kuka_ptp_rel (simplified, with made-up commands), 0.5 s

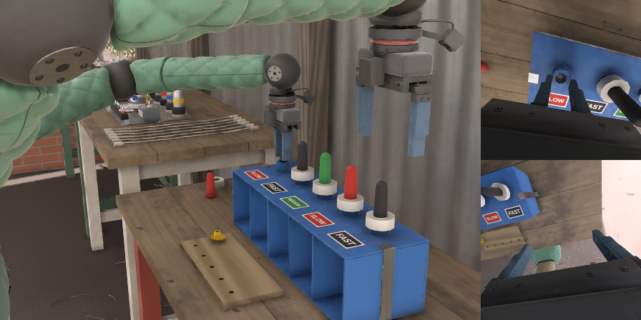R joints -23 133 32 95 129 -89 25, 721 -439 399, 0 0 -100, 0 -100 0, 110. L joints 103 38 -93 91 100 -94 53, 848 169 197, 0 0 -100, 0 -100 0, 30. Torso joints 471. Base. Camera 237 -1101 611, 35 89 -29, 93 -37 -2

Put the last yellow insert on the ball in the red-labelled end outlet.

L: PTP_REL {A1 1.29, A2 3.32, A3 0.44, A4 10.83, A5 1.57, A6 0.32, A7 7.57}
L: GRIP(35.3)
